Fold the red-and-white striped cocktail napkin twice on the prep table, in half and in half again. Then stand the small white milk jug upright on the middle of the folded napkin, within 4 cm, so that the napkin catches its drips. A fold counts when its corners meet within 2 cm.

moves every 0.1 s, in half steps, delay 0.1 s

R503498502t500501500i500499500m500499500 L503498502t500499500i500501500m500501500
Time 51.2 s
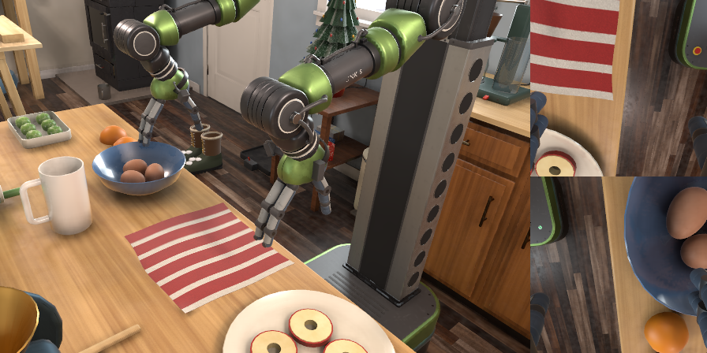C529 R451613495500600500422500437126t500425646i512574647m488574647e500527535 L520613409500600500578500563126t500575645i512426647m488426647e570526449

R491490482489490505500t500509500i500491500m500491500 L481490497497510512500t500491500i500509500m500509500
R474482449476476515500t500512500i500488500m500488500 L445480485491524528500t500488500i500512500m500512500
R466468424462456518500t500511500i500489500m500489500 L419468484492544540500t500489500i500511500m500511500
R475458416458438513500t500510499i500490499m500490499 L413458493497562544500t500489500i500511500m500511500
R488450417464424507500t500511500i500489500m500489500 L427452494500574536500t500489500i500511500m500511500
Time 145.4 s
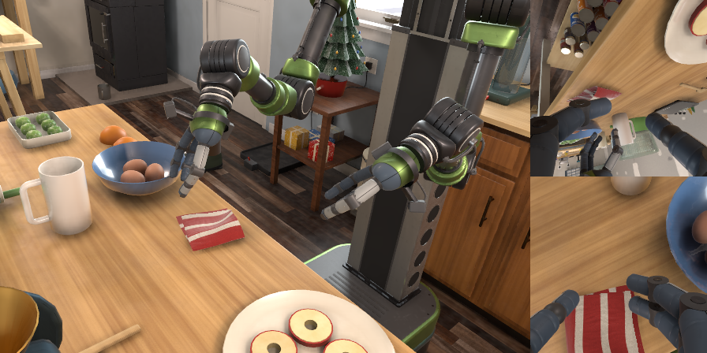C529 R466608433458590487471501596045t500454646i512516647m488516646e522597524 L536601404426567504472475407049t500534645i512485646m488451646e616618482

L546490485512496496500
hold
hold
hold
L501498503
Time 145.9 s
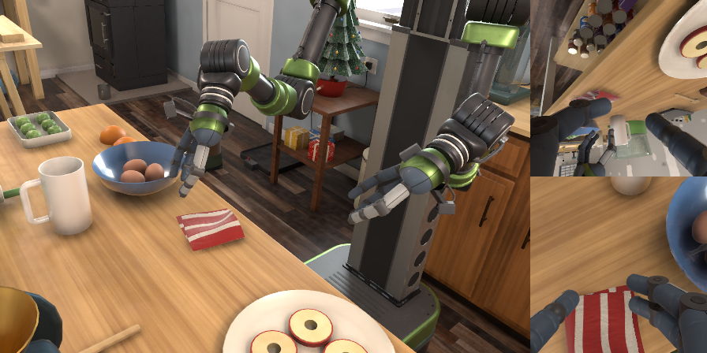C529 R466608433458590487471501596045t500454646i512516647m488516646e522597524 L544600401427568507474482405049t500534645i512485646m488451646e616618478

hold
hold
hold
L499498504
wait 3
R486484503t500510499i500519500m500518500
R469470503501498503500t500501499i500528500m500527500
R440452503498496506500t500491500i500532500m500532500
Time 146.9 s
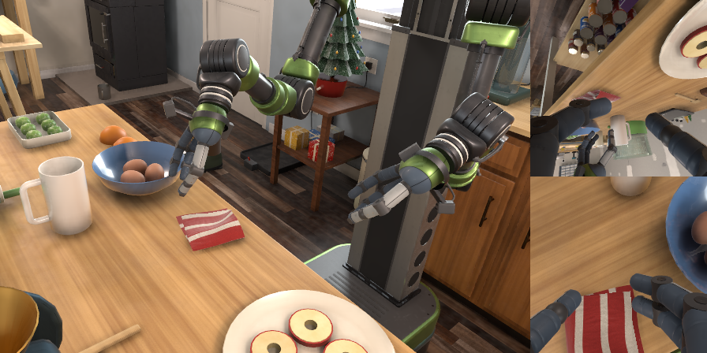C529 R466607433458590487471501596049t500458646i512524647m488524647e522597524 L544600402427568507474482405049t500534645i512485646m488451646e616618478

R420444504498494511500t500479500i500531500m500531500
R406446504495494518500
R406456504493496524500
R410472505489498531500i500504499m500504499
R420482504487498537500
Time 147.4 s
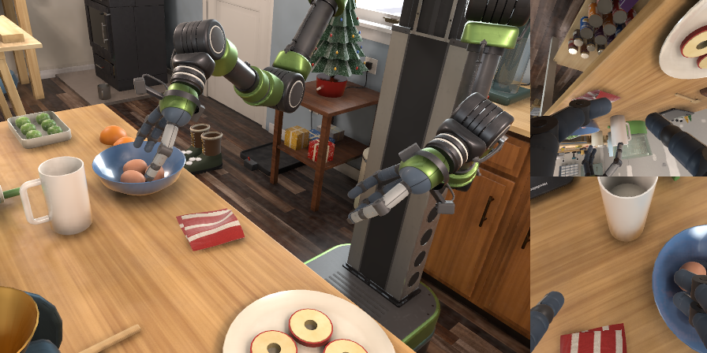C529 R449597433450585483468500595104t500439646i512560647m488560647e515592522 L544600402427568507474482405049t500534645i512485646m488451646e616618478

R427490504485500540500
R436494505486500539500
R449498504488500533500
R462498503491500525500
R478500504494500516500
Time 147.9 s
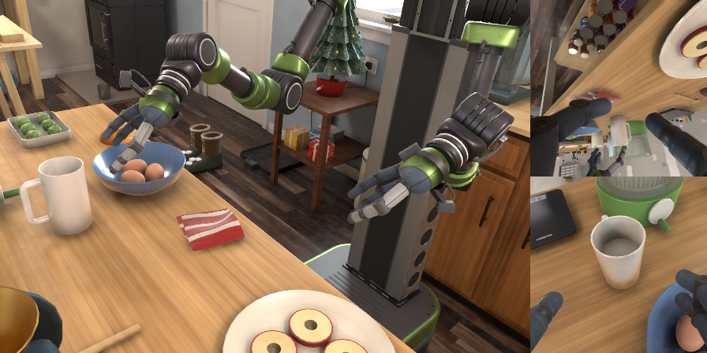C529 R435595433431568476467500594105t500438645i512560647m488560647e514594526 L544600402427568507474482405049t500534645i512485646m488451646e616618478

R491500503
hold
hold
hold
R483512496
R466528489
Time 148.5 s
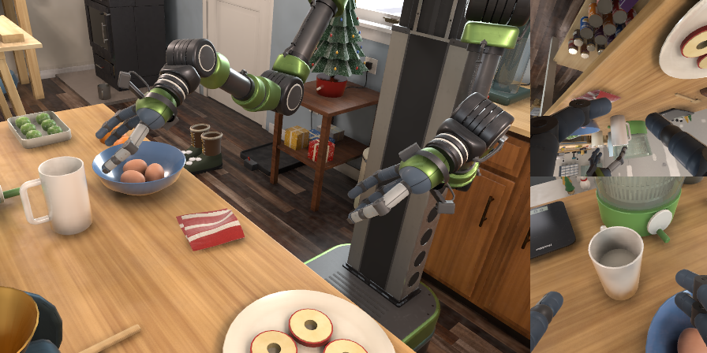C529 R433596433428564475467500594105t500438645i512560647m488560647e515596527 L544600402427568507474482405049t500534645i512485646m488451646e616618478

R446544483
R438554480
R438554480
R442550483
R450544485
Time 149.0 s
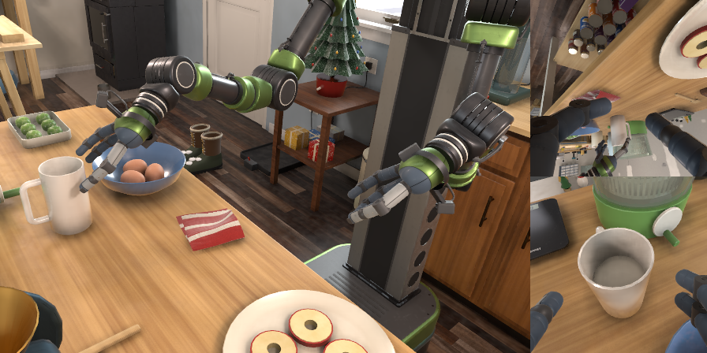C529 R423605429428565475467500595105t500438645i512560647m488560646e510592525 L544600402427568507474482405049t500534645i512485646m488451646e616618478

R456538487
R462532489
R468528490
R479518496
hold
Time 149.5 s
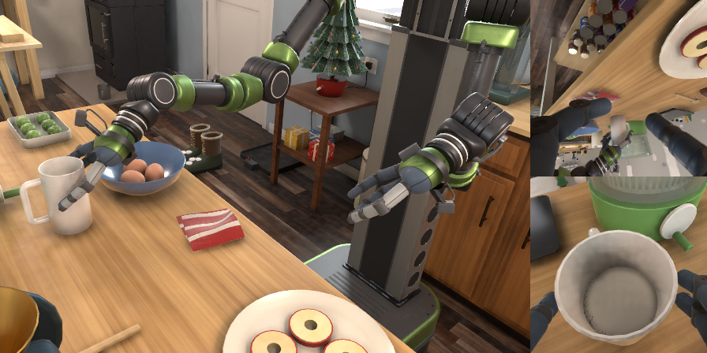C529 R414612426428564475467500595105t500438645i512560647m488560646e505586522 L544600402427568507474482405049t500534645i512485646m488451646e616618478

hold
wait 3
Rt500504500i500496500m500496500
Rt500512500i500488500m500488500
Rt500512500i500488500m500488500
Rt500512500i500488500m500488500
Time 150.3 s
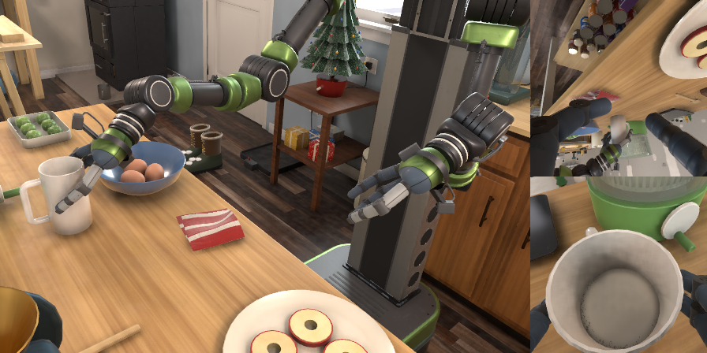C529 R413613426428564475467500594096t500443646i512556647m488556646e504585522 L544600402427568507474482405049t500534645i512485646m488451646e616618478

Rt500512500i500488500m500488500
Rt500503500i500498500m500497500
Rt500513499i500490500m500490500
Rt500500499i500495500m500499500
Rt500512498i500491499m500491499
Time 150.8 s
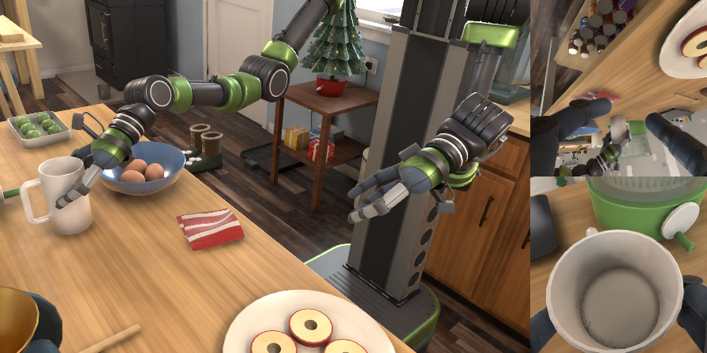C529 R413613426428564475467500594069t500457646i512543647m488543647e504585522 L544600402427568507474482405049t500534645i512485646m488451646e616618478

Rt500523496i500483498m500482498
Rt500531493i500478496m500476496
Rt500528494i500480497m500479497
Ri500480497m500478497
Rt500524495i500481497m500480497
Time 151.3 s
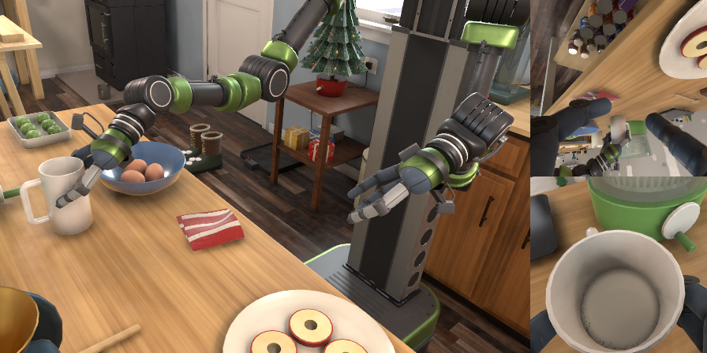C529 R413613426428564475467500594065t500459645i512541647m488541646e504585522 L544600402427568507474482405049t500534645i512485646m488451646e616618478

Rt500522497i500483498m500481498
Rt500521497i500484498m500482498
Rm500483498
R501488503t500520497i500485498m500484498
R501470503i500486498
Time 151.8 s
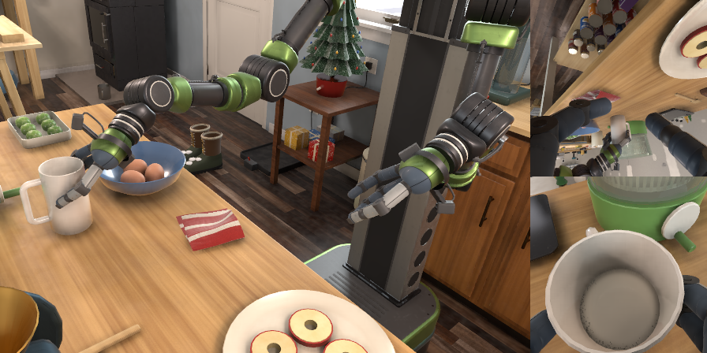C529 R413613426428564475467500594066t500458645i512540647m488541646e504585522 L544600402427568507474482405049t500534645i512485646m488451646e616618478

R501450503
R502430501
R505418503
R505414503
R509410504
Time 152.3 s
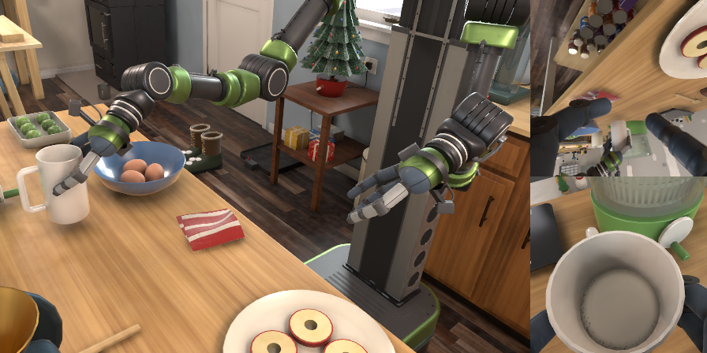C529 R413605426428565475467500594066t500458645i512541647m488541646e504584521 L544600402427568507474482405049t500534645i512485646m488451646e616618478

R518410502
R537418503
R562434505
R583456505
R597476507
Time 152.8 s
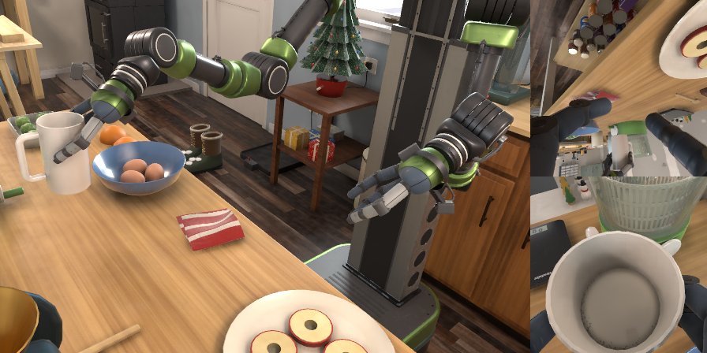C529 R418590426428564475467500594066t500458645i512541647m488541646e504583520 L544600402427568507474482405049t500534645i512485646m488451646e616618478

R602488506
R605494505
R606496506
R605496508
R605496508
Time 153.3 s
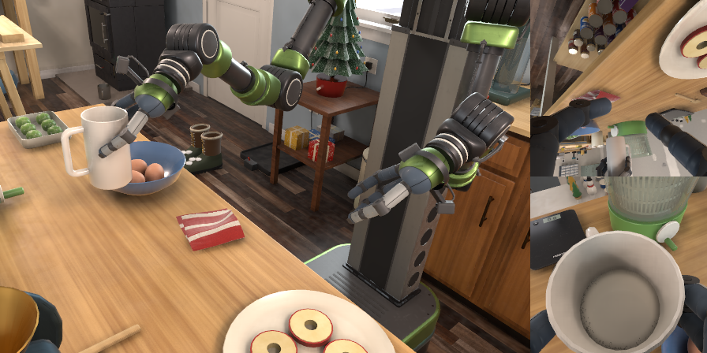C529 R437587427428564475467500594066t500458645i512541647m488541646e515591521 L544600402427568507474482405049t500534645i512485646m488451646e616618478

R604496507
R605496505
R604496507
R604496507
R604498507
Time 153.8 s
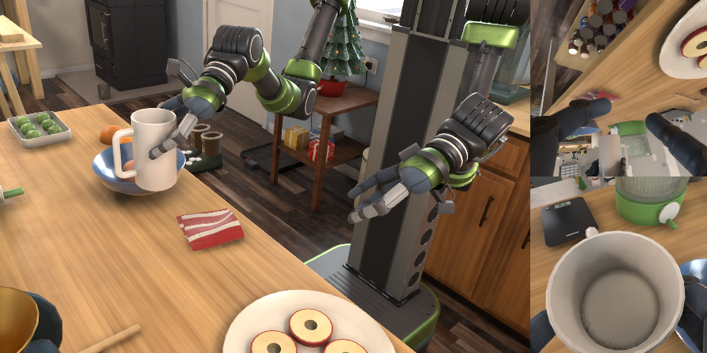C529 R458587427428564475467500594066t500458645i512541647m488541646e525598523 L544600402427568507474482405049t500534645i512485646m488451646e616618478

R601508507
R594524507
R575542507
R550558505
R527566503
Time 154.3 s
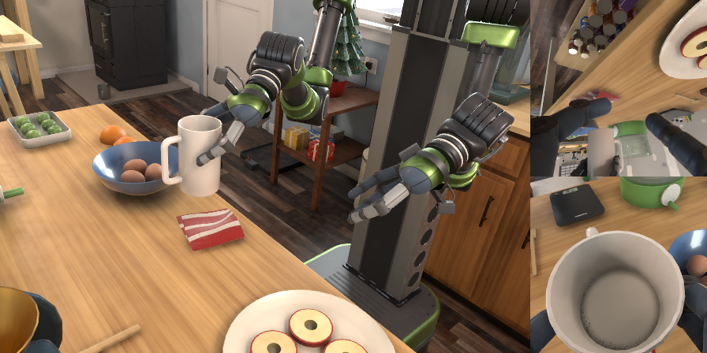C529 R477590428428564475467500594066t500458645i512541647m488541646e535603527 L544600402427568507474482405049t500534645i512485646m488451646e616618478

R512566503
R505562503
R502556504
R502546504499500502500
R502540504
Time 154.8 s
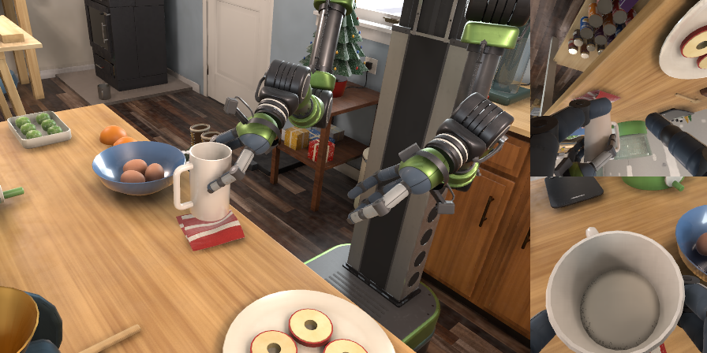C529 R480604428428564475467500595066t500458645i512541647m488541646e538607533 L544600402427568507474482405049t500534645i512485646m488451646e616618478

R502528504
hold
hold
hold
hold
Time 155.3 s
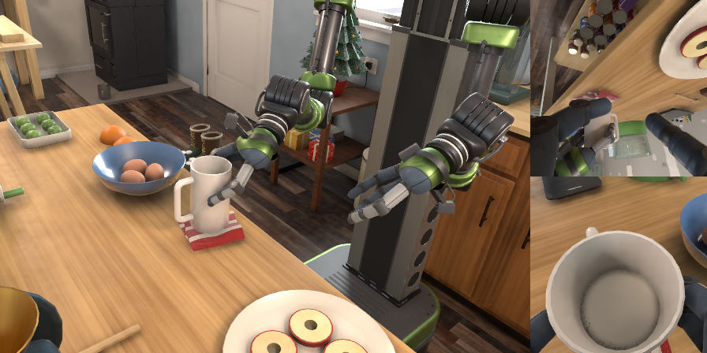C529 R480610428427564475467500595066t500458645i512541647m488541646e539608535 L544600402427568507474482405049t500534645i512485646m488451646e616618478

hold
R497496505
R493496507
R492498509
R491498511
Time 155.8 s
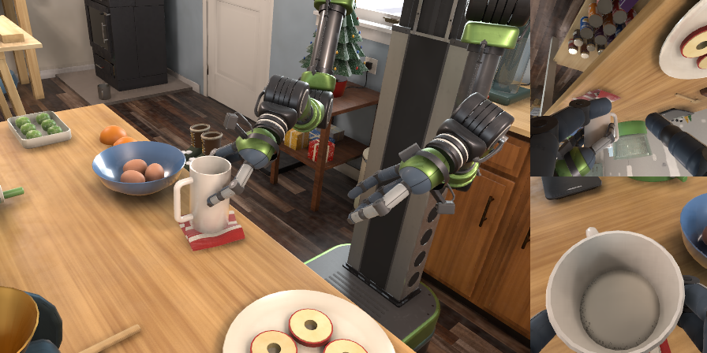C529 R480610428427564475467500595066t500458645i512541647m488541646e539608535 L544600402427568507474482405049t500534645i512485646m488451646e616618478

hold
hold
hold
hold
R501494503500494500500 L483506518499496502500t500496500m500505500
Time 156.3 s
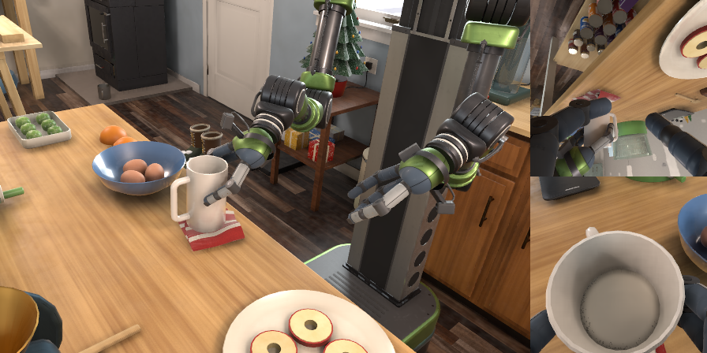C529 R478610429427564475467500595066t500458645i512541647m488541646e538608536 L544600402427568507474482405049t500534645i512485646m488451646e616618478

R501494503500488500500 L464514536496492502500t500488500m500512500
R498494503500480500500 L442526558494486506500t500488500m500512500
R499494504500476500500 L427532574493484507500t500488500m500512500
R498494503498472499500 L418536580492482509500t500495500m500512500
R499494502497470501500 L415538580492482509500t500495500m500512500
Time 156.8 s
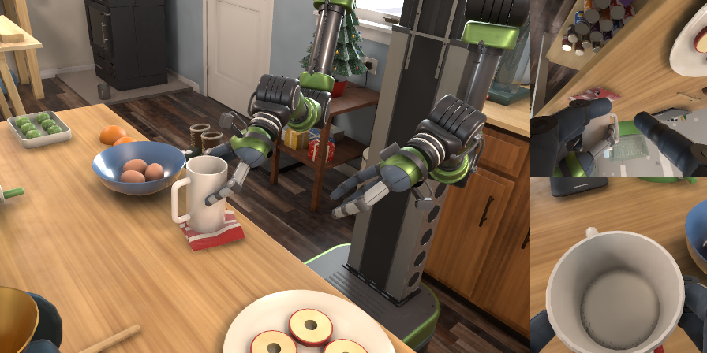C529 R478610429430564469459499591066t500458645i512541647m488541646e537609537 L536603408426567501480479404031t500522645i512485646m488463646e618618486

R499494502498468499500 L415538580492482509500t500496500m500512500
R499496502500468500500 L418540580492484509500m500512500
R499494502500468500500 L419538578492484509500m500512500
R499494502499468502500 L420538576493484510500t500494498i500505499m500502499
R499494502499468502500 L421536575493482510500t500499500i500501500m500502500
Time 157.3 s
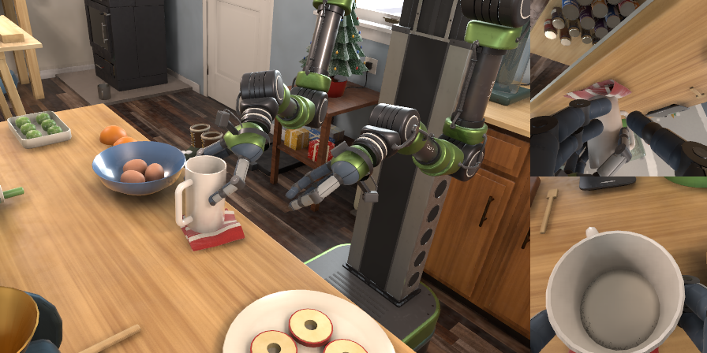C529 R478610429438564455441500581066t500458645i512541647m488541646e535610540 L519612423423562488493474404016t500516645i512485646m488480647e626618494

R498494503500468500500 L421534572493484510500t500501500m500503500
R499496502500468500500 L421534565493486507500i500498501
R497494501500470500500 L418534554494488506500
R499496502498474499500 L423532540
R499494502498480499500 L429528527498496503500
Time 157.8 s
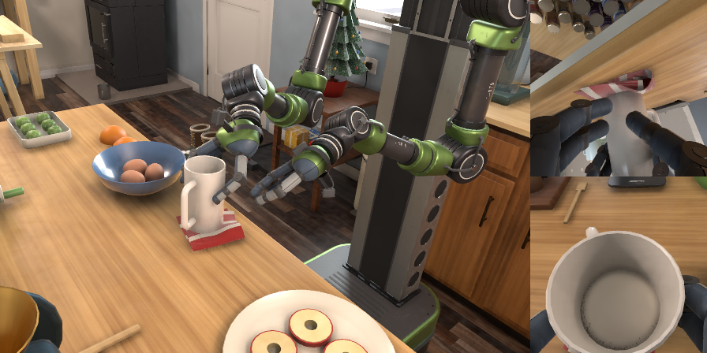C529 R477610428449564442425500566066t500458645i512541647m488541646e531609541 L503619436421558477505469405013t500516645i512486647m488485646e624618492

L441522516
R501494503500494500500 L453518509
L471510504
hold
hold
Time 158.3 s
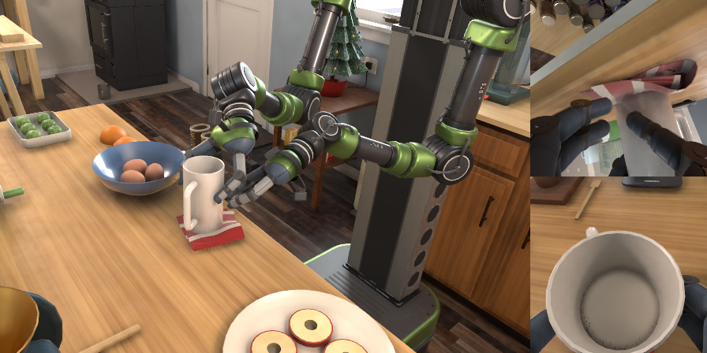C529 R477610428455564438419500559066t500458645i512541647m488541646e530609541 L491624439421556475507469405013t500516645i512485647m488485646e616618490

hold
hold
hold
hold
hold
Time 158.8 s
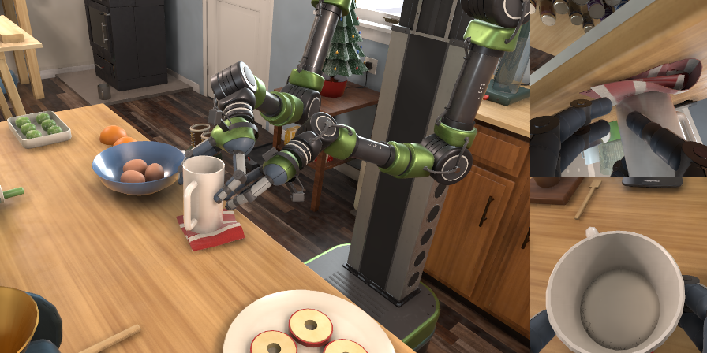C529 R477610428455564438419500559066t500458645i512541647m488541646e530609541 L490624439421556476507469405013t500516645i512485647m488485646e615618489

hold
L503502502
L504508505
L503512507
L501512506
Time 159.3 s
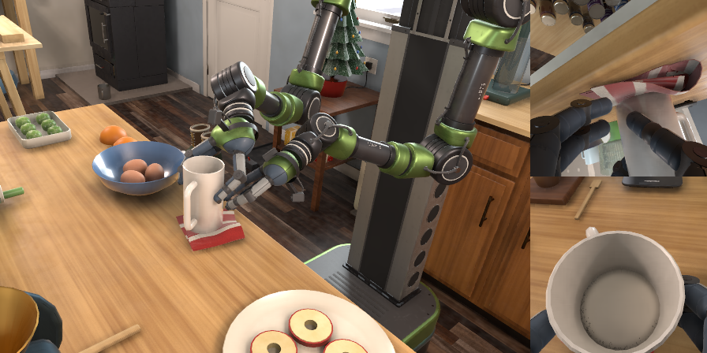C529 R477610428455564438419500559066t500458645i512541647m488541646e530609541 L491625439421556476507469405013t500516645i512485647m488485646e615618489

L501510506
L501508503
hold
Rt500519498
L499500504
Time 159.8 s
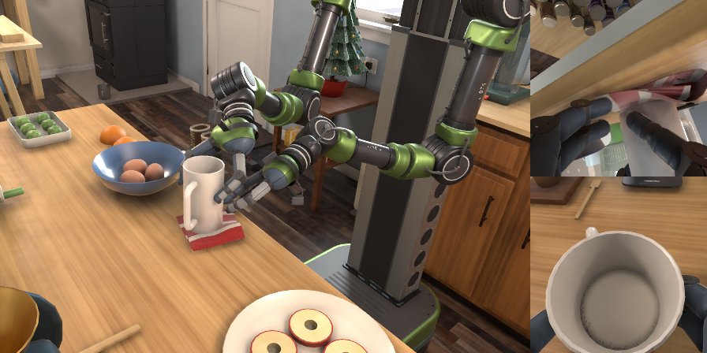C529 R477610428455564438419500559066t500458645i512541647m488541646e530609541 L491627440421556476507469405013t500516645i512485647m488485646e616618490

L498498506
L496498509
L493498510
Rt500520497i500485498 L493498510
L493498510
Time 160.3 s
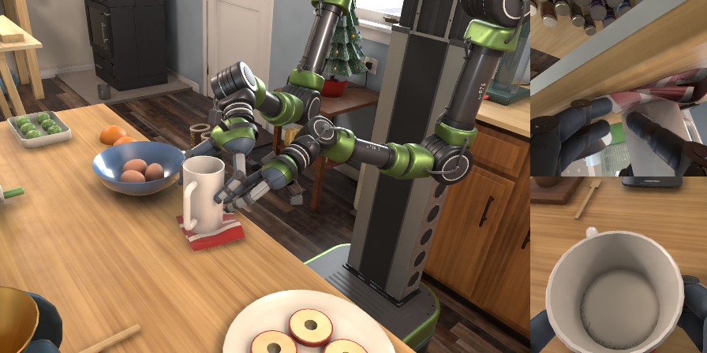C529 R477610428455564438419500559066t500458645i512540647m488541646e530609541 L490627441421556476507469405013t500516645i512486647m488485646e616618490

hold
hold
hold
hold
R508496498500496500500
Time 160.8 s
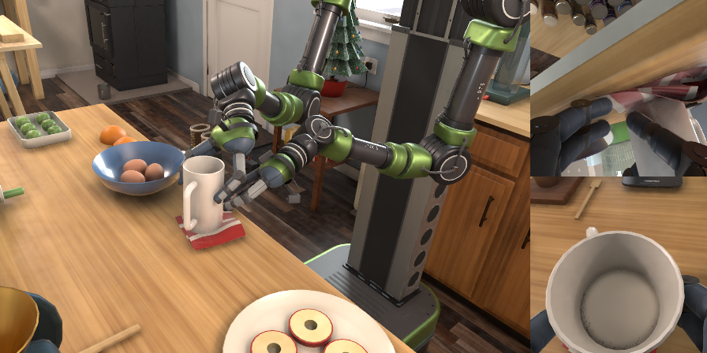C529 R477610428455564438419500559066t500458645i512540647m488541646e530609541 L489627442421556476507469405013t500516645i512486647m488485646e615618489

R514496497500492500500
R521498494500488500500
R523498494499488502500
R525498495500488500500
R522498496500488500500
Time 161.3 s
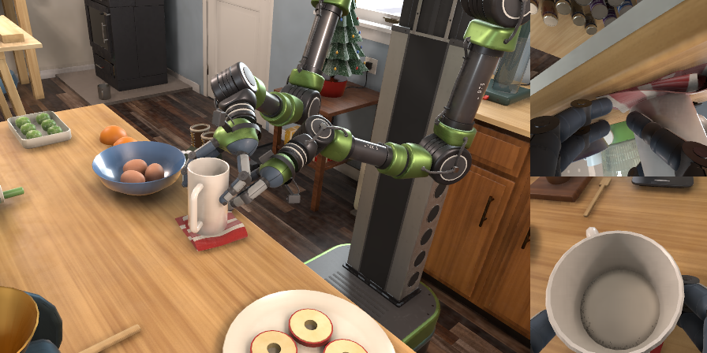C529 R480610427458564435416500554066t500458645i512540647m488541646e530608540 L489627442421556476507469405013t500516645i512486647m488485646e615618489

hold
hold
hold
R503496502
hold
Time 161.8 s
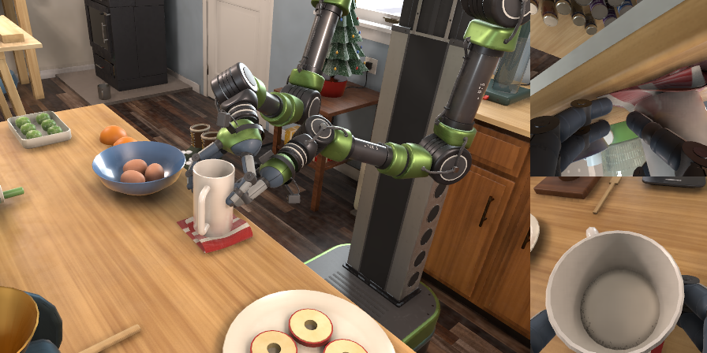C529 R482610426461564434414500550066t500458645i512540647m488541646e530608540 L489627442421556476507469405013t500516645i512486647m488485646e615618489

hold
hold
hold
hold
R503496502
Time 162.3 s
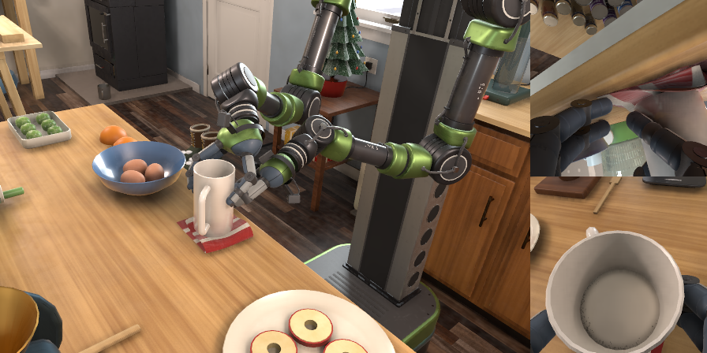C529 R482610426462564434414500550066t500458645i512540647m488541646e530608540 L489627442421556476507469405013t500516645i512486647m488485646e615618489

hold
hold
R502498501
R502502501
R502506501
